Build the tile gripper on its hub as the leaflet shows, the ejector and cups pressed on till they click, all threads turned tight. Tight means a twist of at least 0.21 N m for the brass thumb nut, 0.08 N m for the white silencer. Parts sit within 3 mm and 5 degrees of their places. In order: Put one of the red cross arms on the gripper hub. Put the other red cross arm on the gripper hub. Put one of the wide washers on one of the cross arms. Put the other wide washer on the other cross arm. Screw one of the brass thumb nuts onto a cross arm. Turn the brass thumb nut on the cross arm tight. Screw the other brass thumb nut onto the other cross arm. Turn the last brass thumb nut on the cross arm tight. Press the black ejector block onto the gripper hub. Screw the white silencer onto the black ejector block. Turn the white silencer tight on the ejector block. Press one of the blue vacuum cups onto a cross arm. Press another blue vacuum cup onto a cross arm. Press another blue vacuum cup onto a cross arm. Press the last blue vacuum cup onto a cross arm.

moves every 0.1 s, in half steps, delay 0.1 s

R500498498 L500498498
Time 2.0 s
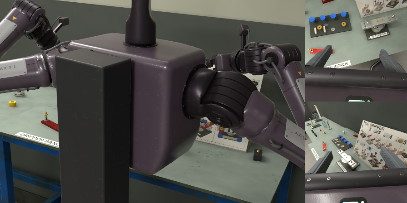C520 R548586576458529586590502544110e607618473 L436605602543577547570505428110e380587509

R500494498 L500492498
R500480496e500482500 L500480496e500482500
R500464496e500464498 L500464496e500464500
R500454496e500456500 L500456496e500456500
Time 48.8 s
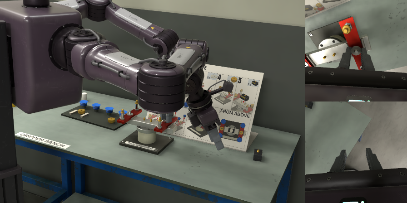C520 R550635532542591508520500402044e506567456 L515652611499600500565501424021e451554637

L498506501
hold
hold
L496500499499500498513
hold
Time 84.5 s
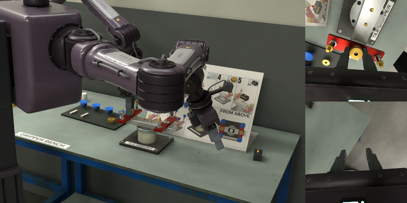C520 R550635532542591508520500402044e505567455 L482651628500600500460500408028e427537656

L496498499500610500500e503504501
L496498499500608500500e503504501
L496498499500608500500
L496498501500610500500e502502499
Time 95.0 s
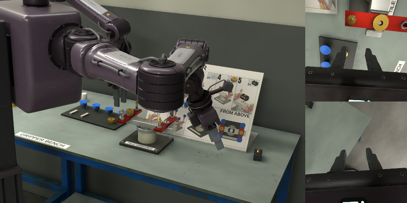C520 R550635532542591508520500402044e505567455 L469652648500600500463500407042e408545669

L454550567500470500500e450552526
L463548556500474500500e466540517
L476544534500480500500e484536510
L488530515502486499500e494530506
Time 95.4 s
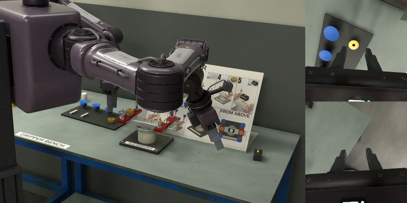C520 R550634532542591508520500402044e505567455 L461663660500600499482499402042e399554673

L495514504e501514502
hold
hold
hold
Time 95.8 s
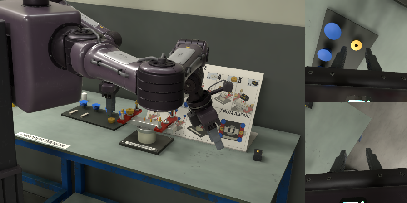C520 R550635532542591508520500402044e505566455 L461664661500600500485500401042e399556674

hold
hold
L499498498
hold
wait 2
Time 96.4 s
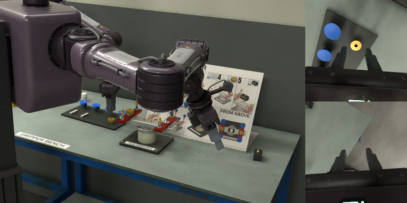C520 R550635532542591508520500402044e505566455 L461664660500600500484500401042e399556674

L498522501
L500546500498500501500
L498548501
L498536501
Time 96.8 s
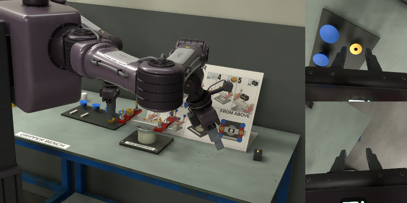C520 R550635532542591508520500402044e505566455 L462672660499600499484499401042e402560674

L498520501
hold
hold
L496498499500500500460
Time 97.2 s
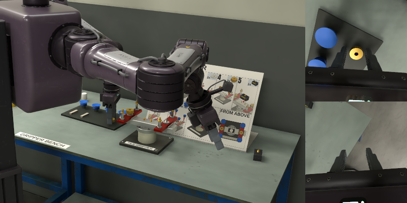C520 R550635532542591508520500402044e505566455 L462674660500600500484500401042e403561674

L497498499500500500460
L498500501500500500460
hold
L497498499500500500472
L497498499
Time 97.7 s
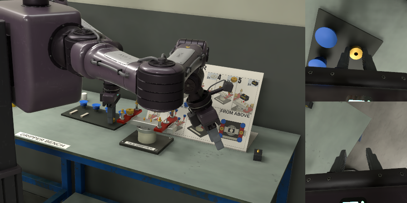C520 R550635532542591508520500402044e505566455 L462674660499600499484499401026e403561674

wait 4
L498492501
L497482497
L498458482
L497436467
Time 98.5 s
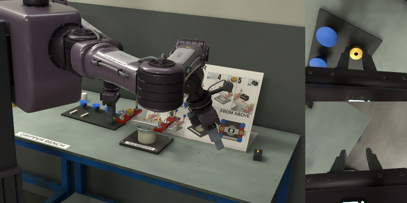C520 R550635532542591508520500402044e505566455 L461672660499600500485499401026e401559674

L496422455500498500500
L497418444500494500500
L499424437500482500500e507462491
L502436434500470500500e519468489
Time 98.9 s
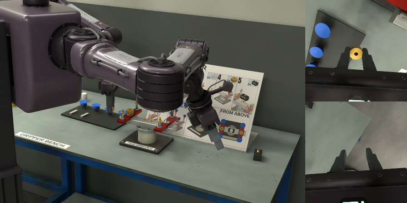C520 R550635532542591508520500402044e505567455 L461655649500600500488500401026e400551673

L517450434500464500500
L534462441498464501500
L556476448498464501500
L573486455500464500500
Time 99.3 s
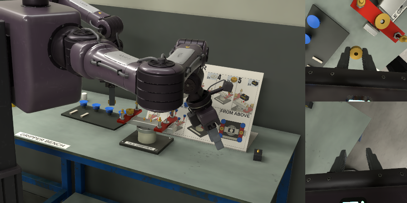C520 R550635532542591508520500402044e505567455 L467645636500600500515500401026e410549669

L583490458500466500500e588482456
L583490458500466500500e582480451
L583488458501464497500e578498451
L581490458501464497500e572510451
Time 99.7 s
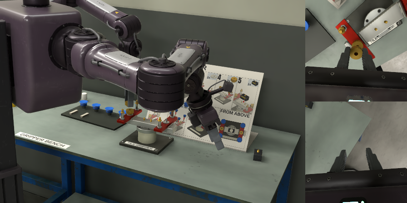C520 R550635532542591508520500402044e505566455 L486643626499600500541500409026e428547660

L581490460499464498500e570500441
L581490460500464500500e569494431
L583490460500466500500e565502428
L577496460499466498500
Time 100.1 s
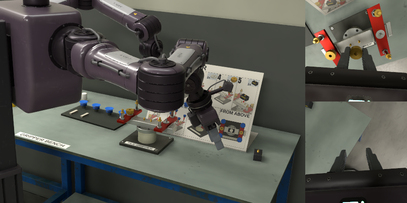C520 R550635532542591508520500402044e505567456 L505641617499600500564500423026e443547645

L554512472501468497500
L529528485501474497500
L511530496499486498500
L500522500
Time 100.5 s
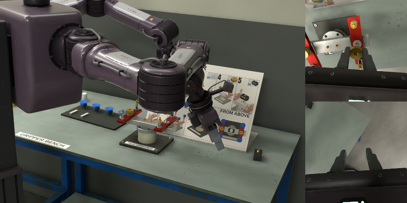C520 R550635532542591508519500402044e506566456 L516645611500600500579500439026e450552638

hold
hold
L497498499
hold
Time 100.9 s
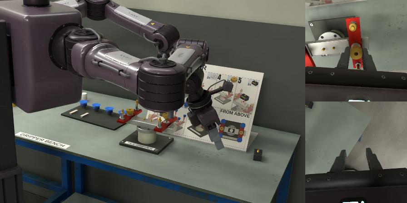C520 R550635532542591508520500402044e506566456 L516647611500600500580500439026e450553638

hold
L496500501500498500500
L496504501
L496506501
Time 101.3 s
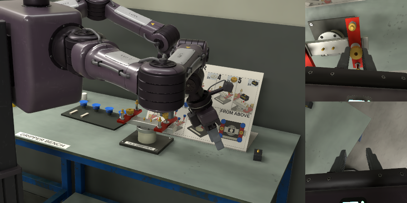C520 R550635532542591508519500402044e506566456 L516647611500600500580500440026e450554638

L496504501502500499500
L496504499
L496506499
hold
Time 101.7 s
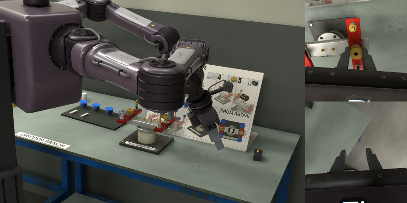C520 R550635532542591508520500402044e506566456 L516649612500600501580500440026e450554638

hold
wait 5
L496500499
L496504499500506500500
L496504501500540500500
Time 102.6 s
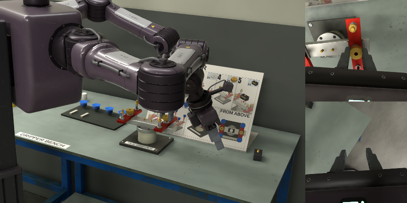C520 R550635532542591508520500402044e506566456 L516650612500600501580500440026e450554638

L496502499501578502500
L496502499501594502500
L496502499501598502500
L496502499501598502500e505474477
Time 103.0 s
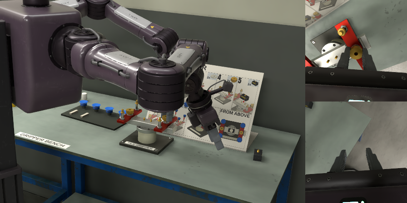C520 R550635532542591508520500402044e506566456 L516650612500600500535500406026e451550635

L496502499501598502500
L494502502501598502500e505488483
L494502502500598500500e504502494
L494502502500596500500e504508499
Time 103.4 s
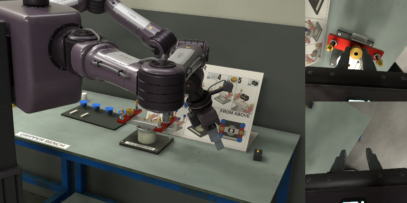C520 R550635532542591508519500402044e506567456 L516650611500600500462500407026e451546633

L494502502501596502500e504506494
L496502501501596502500e506504492
L496502501500598500500e505502492
L496502501500598500500e504504494
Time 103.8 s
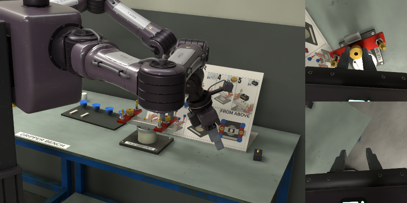C520 R550634532542591508520500402044e506567456 L516650611500600500410500456026e451546633

L496502501501598502500e504502492
L496502501501596502500
L496502501500590500500
L496502501500556500500
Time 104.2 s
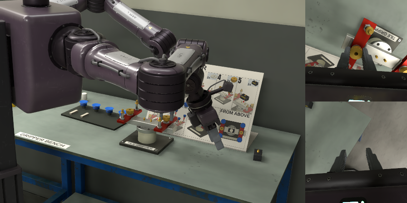C520 R550635532542591508520500402044e506567456 L516650611500600500404500527026e451543631

hold
hold
hold
L496502501500500500511
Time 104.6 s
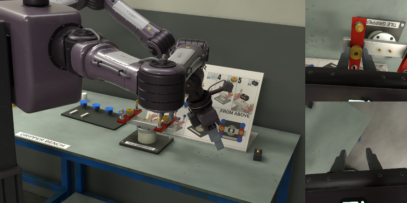C520 R550635532542591508520500402044e506567456 L516650611500600500410500543026e451542631

hold
hold
hold
hold
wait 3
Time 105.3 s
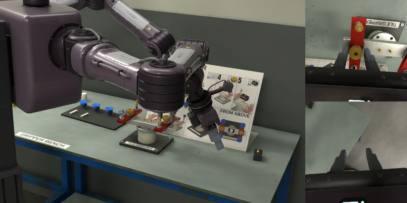C520 R550635532542591508520500402044e506567456 L516650612500600500410500543037e451543631

L496498499502476499500
L496498499502436499500
L498498501500408500500
L498498501500398500500
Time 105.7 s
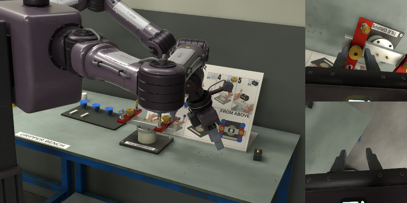C520 R550635532542591508520500402044e506567456 L516650611500600500400500503037e451546633

L496498501500398500500
L498498501499398498500
L497498499500398500500
L496498499500400500500
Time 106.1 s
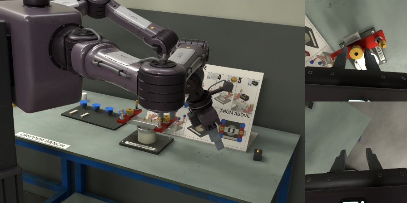C520 R550635532542591508520500402044e506567456 L516650612499600500427500432037e451552637

L496500499502400499500
L496500499502398499500e503520501
L498498501500398500500e502510499
L498498501500398500500e501502497
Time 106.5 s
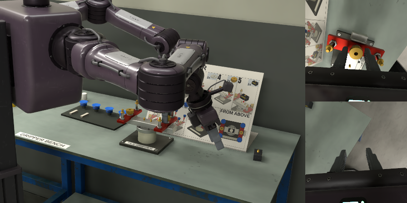C520 R550635532542591508520500402044e506566456 L516650612499600500495500400037e451557638

L496498499502398499500e501502497
L496498499502400499500e501502497
L498498501500398500500e502498495
L498498501499398498500e502496495
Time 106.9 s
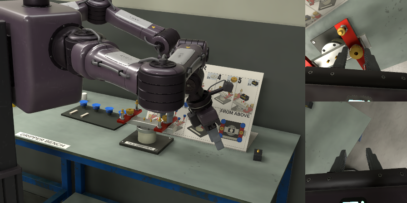C520 R550635532542591508520500402044e506567456 L516650612499600500567501425037e451556638

L496498499500398500500e501500497
L496498499500398500500e504504494
L497498499500398500500e504506494
L496498501500398500500e502500495
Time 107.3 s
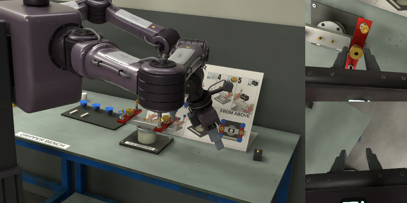C520 R550635532542591508520500402044e506567456 L516650611500600500600500494037e451556638

L496498501502398499500e501502497
L496498501502400499500e504504494
L496500499500400500500e502498495
L497498499500398500500e502500495
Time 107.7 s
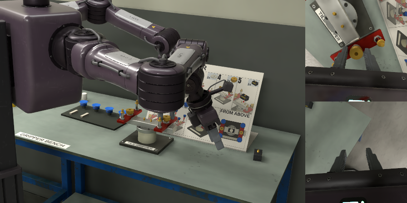C520 R550635532542591508520500402044e506567456 L515650612500600501576500565037e450556638

L497498499500398500500e501502497
L497498499500398500500e501502497
L496498501500422500500e501500497
L496498501500462500500
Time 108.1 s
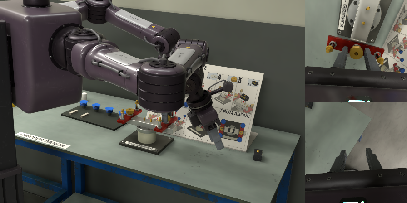C520 R550635532542591508520500402044e506567456 L516650611499600500516500599037e451556638

hold
hold
L497498499499500498463
hold
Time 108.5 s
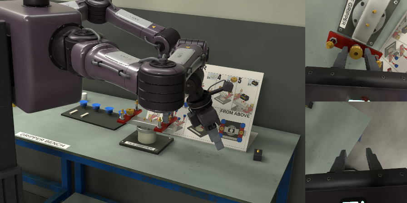C520 R550635532542591508520500402044e506567456 L516650611500600500511500599037e450556638

hold
hold
hold
hold
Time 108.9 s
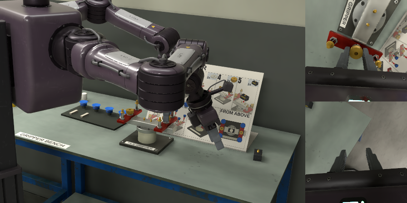C520 R550635532542591508520500402044e506567456 L516650612500600500511500599028e450556638

L496500499500524500500
L496500499500568500500
L496500499500598500500
L496500499500606500500e505470479
